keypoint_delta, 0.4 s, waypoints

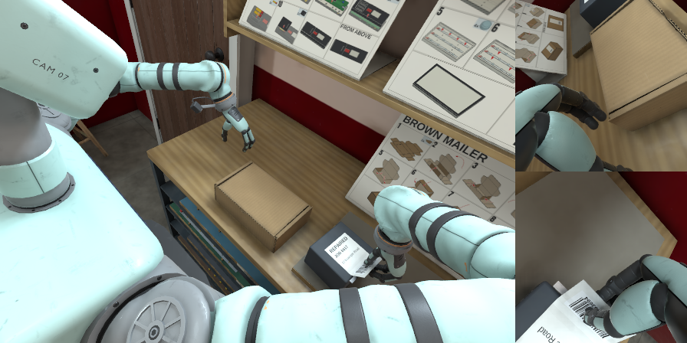R 288 571 280, -28 90 33, 58 44 -69, 0, tips 13 36 104, 17 44 105, 3 44 105. L -27 559 644, -10 99 5, -90 -11 43, 56, tips 13 -5 105, 18 -73 105, 3 -73 105. Base. Camera 1536, 5 72 69, 100 -7 0

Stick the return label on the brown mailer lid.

R481484525492500494495500496t501513495i499491496m501495498 L500500500505500498497499501t500500500i500500500m500500500
